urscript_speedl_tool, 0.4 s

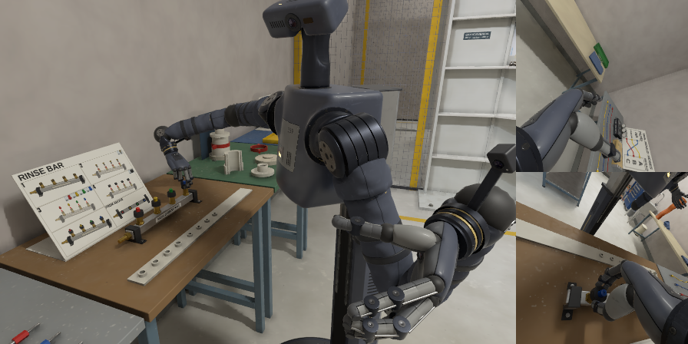R -314 482 1259, 0 100 2, 69 1 -73, 24, tips 15 25 124, 24 64 125, 6 63 125, -10 42 56, -22 42 51. L 93 212 303, -100 -5 5, 7 -33 94, 96, tips 15 12 123, 21 -106 124, 4 -106 125, -13 -107 122, -28 -104 102. Base. Camera 575, -1 33 94, 100 3 0

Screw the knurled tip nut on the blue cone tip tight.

speedl(in_tool([-0.003, -0.003, 0.000, -0.01, 0.03, 2.05]), a=5) # right
rq_move(231) # right
set_thumb([-0.004, 0.001, 0.000]) # right
set_index([0.000, 0.000, 0.000]) # right
set_middle([0.000, 0.000, 0.000]) # right
set_ring([0.001, 0.004, -0.002]) # right
set_little([0.000, 0.000, 0.000]) # right
speedl(in_tool([0.000, 0.000, 0.000, 0.00, 0.00, 0.00]), a=5) # left
rq_move(0) # left
set_thumb([0.000, 0.000, 0.000]) # left
set_index([0.000, 0.000, 0.000]) # left
set_middle([0.000, 0.000, 0.000]) # left
set_ring([0.000, 0.000, 0.000]) # left
set_little([0.000, 0.000, 0.000]) # left
set_base([0.000, 0.000, 0.000])
